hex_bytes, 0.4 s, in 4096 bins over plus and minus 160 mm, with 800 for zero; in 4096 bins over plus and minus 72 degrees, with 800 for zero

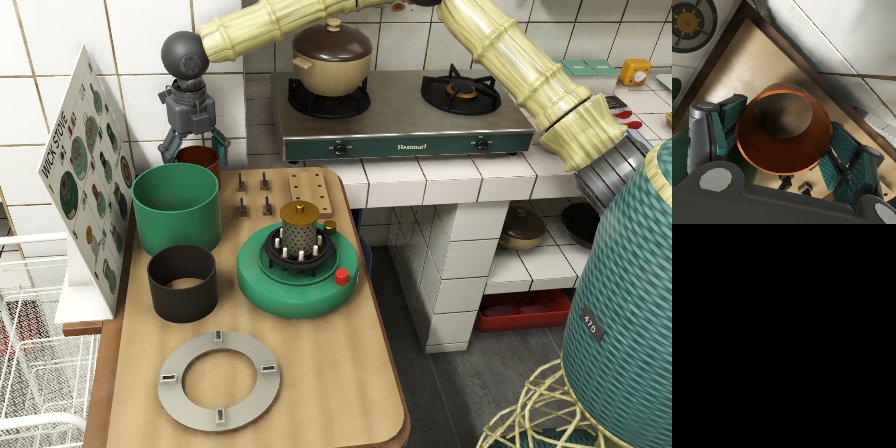R -242 724 1065, 0 100 -1, 83 0 56, 92. Camera 800, 4 63 78, 100 -6 0

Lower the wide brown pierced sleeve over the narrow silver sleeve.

7998074288007FF80B432
